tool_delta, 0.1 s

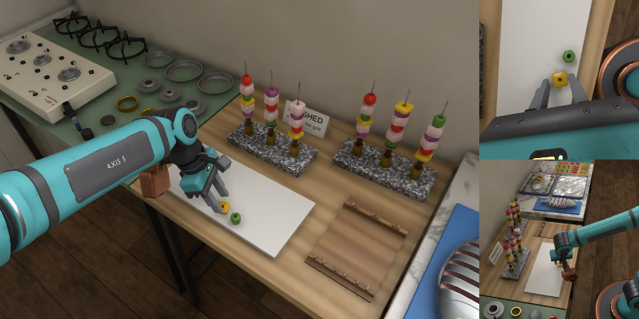R -84 691 523, 35 93 -10, -27 0 -96, 37. Camera 737, -4 73 69, 100 6 0

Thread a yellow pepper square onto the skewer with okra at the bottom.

R494500516500500500497
